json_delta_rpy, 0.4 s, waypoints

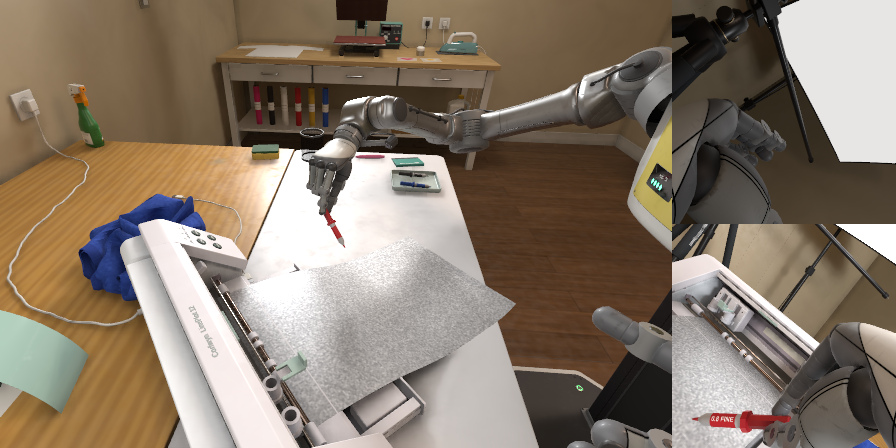R 694 -114 156, 17 40 -90, 40 80 44, 0, tips 17 40 135, 18 62 136, 7 49 68, -11 46 60. L 482 411 380, 82 -55 16, -53 -84 -15, 104, tips 9 10 133, 25 -112 135, 7 -113 135, -11 -113 131. Camera 627 546 556, 6 -83 -55, -100 -8 1

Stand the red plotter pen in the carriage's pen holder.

{"right": {"position": {"x": 12.1, "y": 144.8, "z": 40.2}, "rotation": {"roll": -10.1, "pitch": -17.7, "yaw": 17.7}, "thumb": {"thumb_x": 2.0, "thumb_y": 15.0, "thumb_z": -5.0}, "index": {"index_x": 1.5, "index_y": -15.2, "index_z": -4.9}, "middle": {"middle_x": 0.0, "middle_y": -0.5, "middle_z": 0.3}, "ring": {"ring_x": 0.0, "ring_y": -0.1, "ring_z": 0.3}}, "left": {"position": {"x": -0.1, "y": 0.2, "z": 0.0}, "rotation": {"roll": 0.1, "pitch": -0.1, "yaw": 0.0}}}
